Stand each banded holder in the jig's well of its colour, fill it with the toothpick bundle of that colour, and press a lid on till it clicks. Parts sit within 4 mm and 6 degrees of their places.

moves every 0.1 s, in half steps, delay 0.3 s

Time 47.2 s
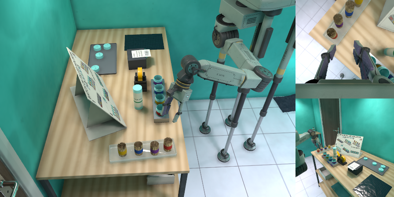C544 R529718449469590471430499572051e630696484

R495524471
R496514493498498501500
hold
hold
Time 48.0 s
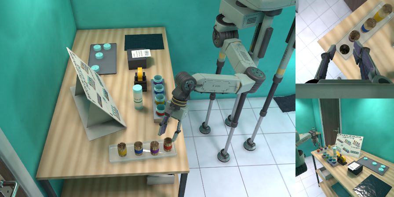C544 R527725428475590465419500558051e622696482

R498528501
R501530502
R501528502
R500520500500500500476
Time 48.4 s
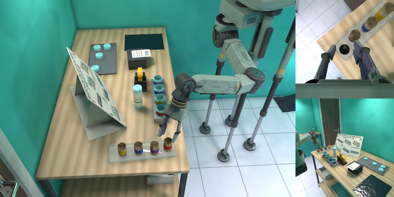C544 R527727428475590465419500558051e622697482

hold
hold
hold
hold
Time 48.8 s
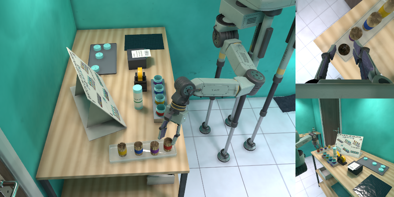C544 R526732428475590465419500559049e623700483

R500486500
R498468505
R490442521500502500500
R480426541500504500500
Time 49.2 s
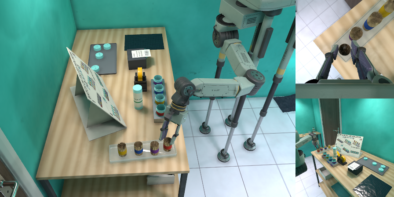C544 R526732428475590465419500558036e623700483

R467432568500506500500
R458448586500506500500
R450458598500508500500
R451462600500508500500e466482499
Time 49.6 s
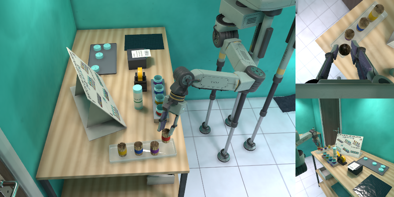C544 R525722432474590465420500560036e622694482

R455466594500508500500e457484499
R457470588502508499500
R471490559
R485508532
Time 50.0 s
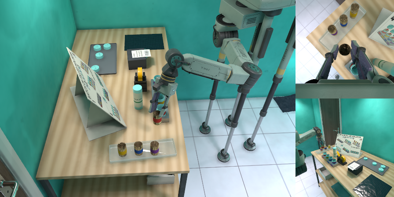C544 R515712450472590466423500563036e616689482

R495512512
hold
hold
hold
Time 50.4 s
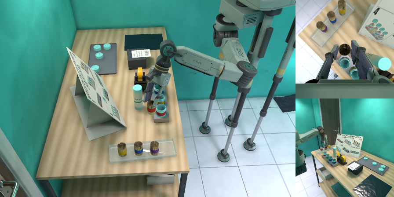C544 R508710464471590467425500566036e610687482

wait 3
R508500507
R518502518
R530502534
R540502545
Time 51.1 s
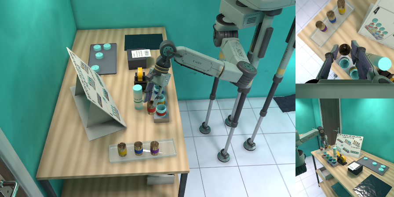C544 R508710464471590467425500566036e610687482

R544502548
R542506544
R531514531
R517520516
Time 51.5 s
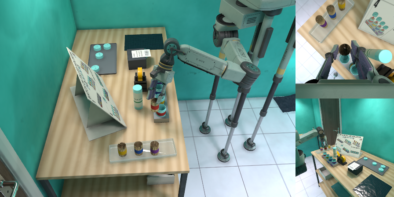C544 R514711470471590467425500566036e615688482

R505524506
R501526502
R500532500
R500540500
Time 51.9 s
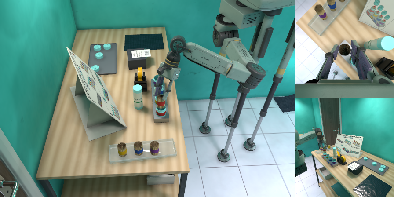C544 R520712477471590467425500566036e621690482

R500548500
R500548500
R501542502
R501532502
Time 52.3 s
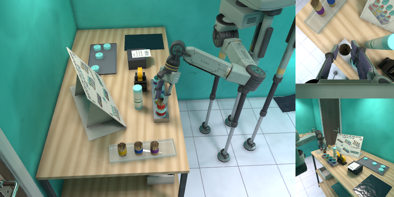C544 R520720477472590467425500566036e622694482

R500516500
R500506500
hold
hold
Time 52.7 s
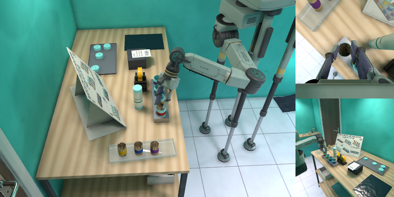C544 R520728477471590467425500566036e623698482

hold
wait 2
R498486496
R498472487500500500524
R494462461
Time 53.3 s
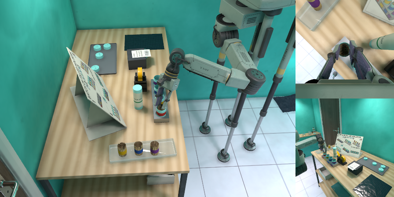C544 R520729477471590467425500566027e623699482

R488464430500498500500
R482466409
R481468398500498500500
R480478392
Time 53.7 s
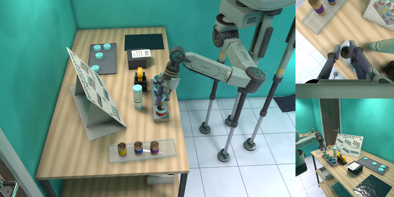C544 R519723472472590467425500566027e623696482

R480488387500498500500
R481502389
R480510392498498501500
R482518395
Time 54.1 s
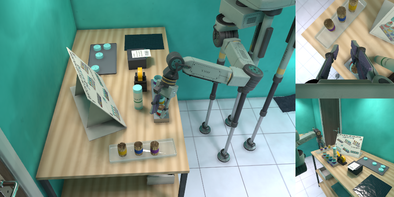C544 R516718454472591468424500565035e618692482

R483522410498498501500
R490526438
R493528468
R499518489
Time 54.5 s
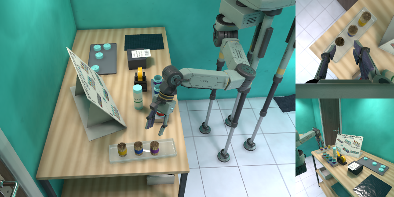C544 R512720429473591468423500564051e610691481

hold
hold
hold
hold
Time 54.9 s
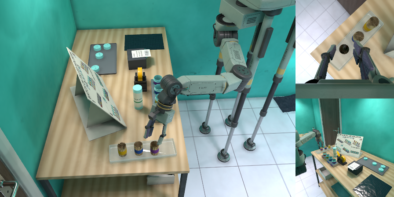C544 R511724423473591468423500564051e606692481

hold
hold
R500502500
R500504500
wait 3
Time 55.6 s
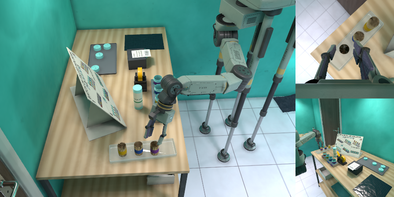C544 R511725423473591467423500564051e606692481

R500508500
R500516500
R502526499
R502528499
R502528499
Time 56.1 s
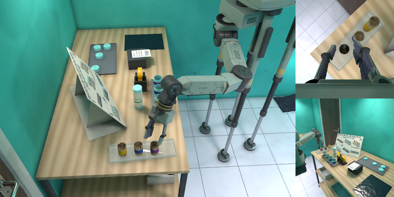C544 R511725423473591467423500564051e607693481

R500522500500500500476
hold
hold
hold
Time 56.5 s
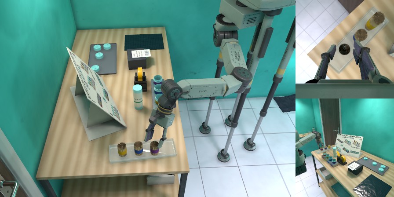C544 R512730423473591467423500564051e608696481

hold
R500486500
R499468503
R499442516
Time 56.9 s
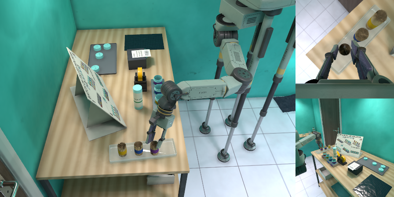C544 R512732423473591467423500564036e608696481

R498426532
R498428559500504500500e509472500
R497442584500510500500e513482500
R497460602500512500500e522490500
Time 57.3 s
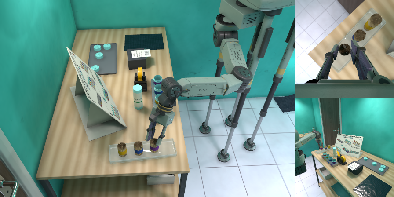C544 R512726424473591467423500564035e607693481

R496470609502510499500e513490500
R496476614502510499500
R498480613502510499500
R501482611502510499500
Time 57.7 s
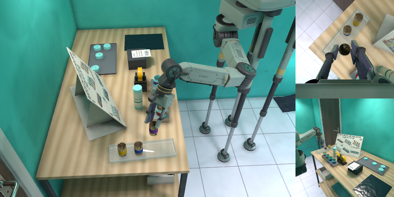C544 R511715437471590468426500567035e611689482

R502482613502512499500
R507486613502512499500
R509488614502510499500
R516492613502510499500
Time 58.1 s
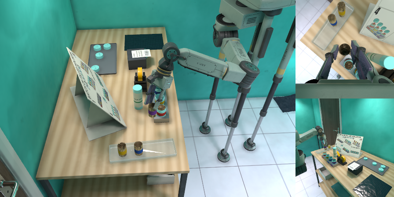C544 R510709462469590470431500572035e613687482

R518494614502512499500e489496501
R523496614502512499500e497476504
R525500615502510499500e503460505
R531502612502510499500e501462506
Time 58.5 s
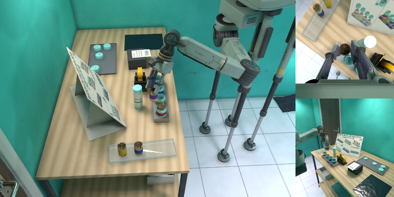C544 R511707482467590472436500577035e613684482

R532506609502510499500
R531506607502512499500
R532506609502512499500
R532506605502510499500
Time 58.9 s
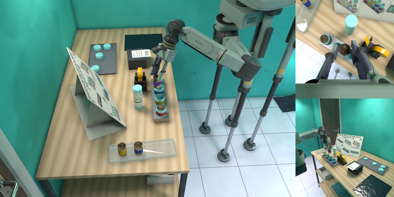C544 R516706508465590475443501582035e613678483

R530510592502508499500
R520516564502506499500
R509522531
R501516511
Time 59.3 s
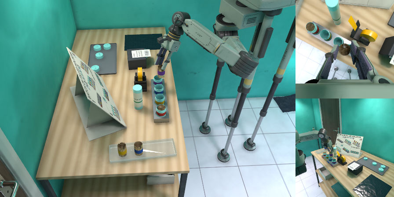C544 R522707530463590477449501586035e608674484

hold
hold
hold
hold
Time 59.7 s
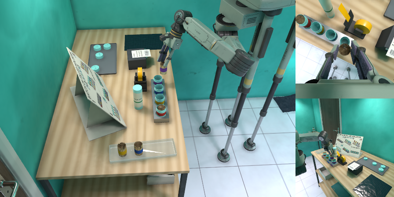C544 R524710539463590479451501587035e604673484

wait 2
R491502495
R480502487
R466504481
R463508478
R471514486
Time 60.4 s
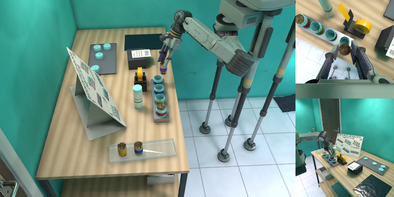C544 R524711538463590479451500587035e604673484

R485520492
R495522498
R500526500
R500532500e499526494
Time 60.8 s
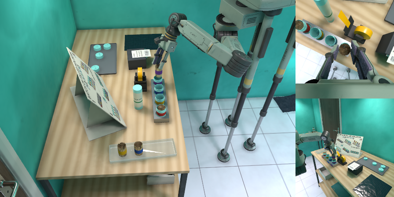C544 R518712535463591479451500587035e602674484

R500540500e499528494
R500546500
R502546499
R500540500
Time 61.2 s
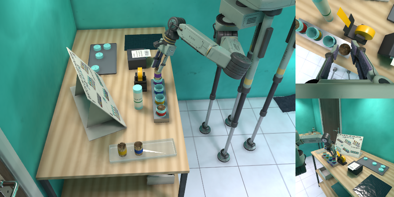C544 R517717534463590479451500587035e601678483

R500530500
R501516502
hold
R500500500
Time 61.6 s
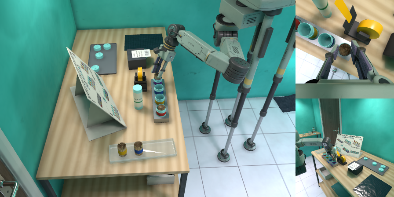C544 R517727534463590479451500587035e602682482

hold
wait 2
R500500500500500500510
hold
hold
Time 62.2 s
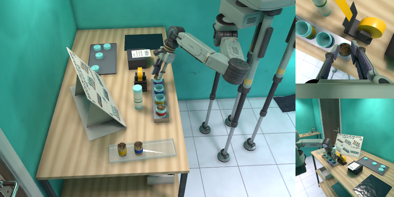C544 R517729534463590479451500587035e602683482

hold
R500492500
R500480500
R500454500
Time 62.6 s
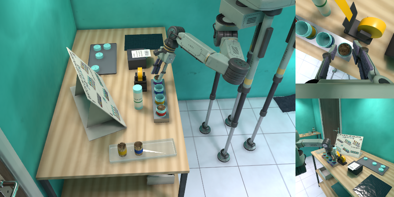C544 R517729534463590479451500587045e602683482

R499424498
R496404482500500500505
R490404458500498500500
R484426427500492500500
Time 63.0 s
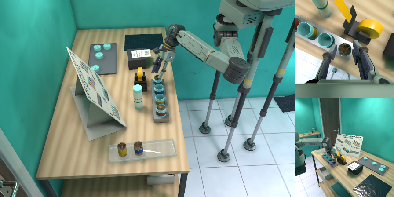C544 R517725534463590479451500587045e602681483

R477458404500490500500
R474486388500488500500
R475500385500488500500
R475504381498486501500
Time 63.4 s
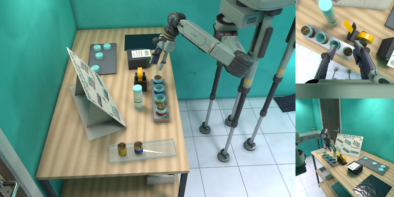C544 R516708529463590479450500587050e605674484

R474506384498488501500
R474510384498488501500e503522496
R473512386498488501500e498520496
R474516388498488501500
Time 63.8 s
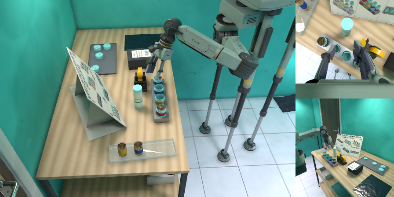C544 R511705507465591477443500582050e610677483

R474518384496486502500
R475524385496486502500
R474526384498488501500
R474528388498488501500
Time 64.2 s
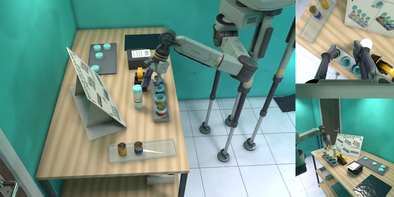C544 R506707480468591473436500577050e610680482

R474532388498488501500
R475532390496488502500
R474534388496488502500
R474534393496488502500
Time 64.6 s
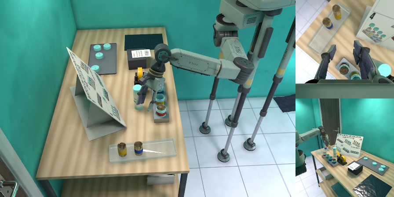C544 R501712457470591470429500571050e605682482

R475534399498488501500
R480532419
R489530454496496502500
R495524480
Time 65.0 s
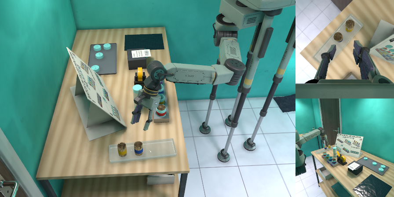C544 R496718434473590467424500565050e596685483

hold
hold
hold
hold
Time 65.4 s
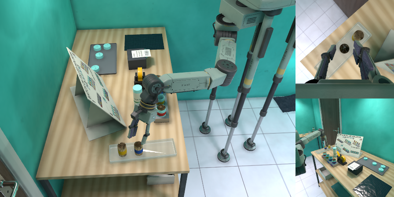C544 R494724423474590466421500562050e589687484

hold
R500510500
R500518500
R500528500
R500530500
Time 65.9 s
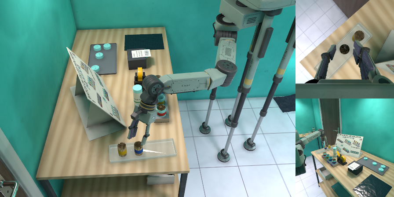C544 R494725423473590465421500562050e590687484

R500528500
R500520500500500500476
hold
hold
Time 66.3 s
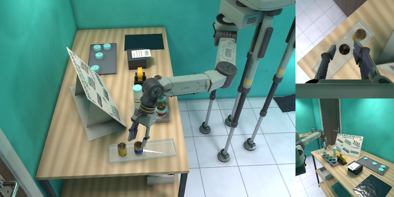C544 R494730423473590465421500562050e590690483

hold
hold
hold
hold
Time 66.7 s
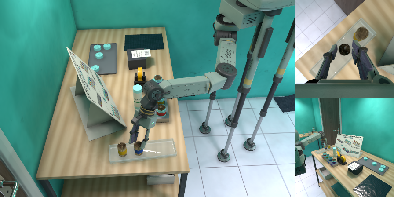C544 R494732423473590465421500562042e591691483

hold
R500488500
R500472504
R502446517
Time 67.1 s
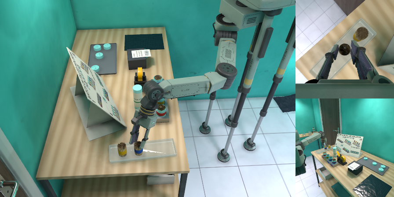C544 R494732423473590465421500562035e590691483

R505430533
R510426557500502500500
R514436578502504499500
R517448592502504499500e536484496
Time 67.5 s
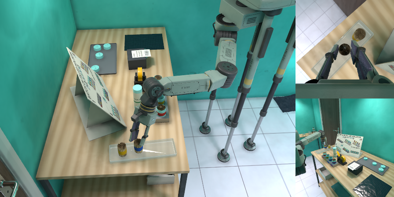C544 R494727424473590465421500562035e591688483

R516452599502504499500e532484497
R516454599502506499500
R516452599502506499500
R517454597502504499500
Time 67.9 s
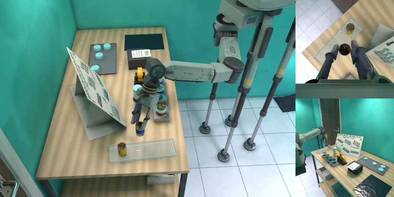C544 R496715436473590465422500563035e597682483

R517452601502504499500
R516454599502504499500
R516454599502506499500
R515454598
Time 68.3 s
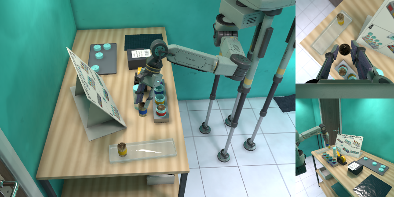C544 R499703459471589466425500566035e603677483

R516454599502504499500
R516460599502506499500
R514470596502506499500
R512494579502504499500
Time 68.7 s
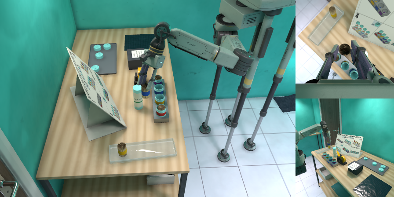C544 R502695476470590467427500568035e604671484

R509518558e490508498
R504540536502502499500
R501550520
R500554509
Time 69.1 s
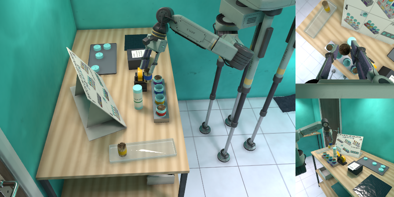C544 R505688498469590468429500570035e602666486

R501554502
R502554499
R500552500
R500544500
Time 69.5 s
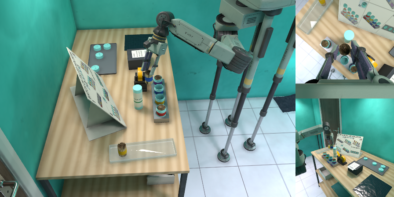C544 R505697503469590469430500571035e602670485

R500534500
R501520502
hold
R500500500
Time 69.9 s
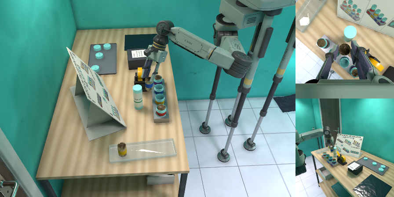C544 R505708503469590469430500571035e603676483

hold
hold
hold
hold
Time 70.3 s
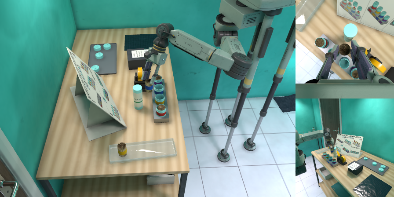C544 R505710503469590469430500571035e603677483

R509500509
R520500517
R533500531
R542502540
R547504546
R545506540
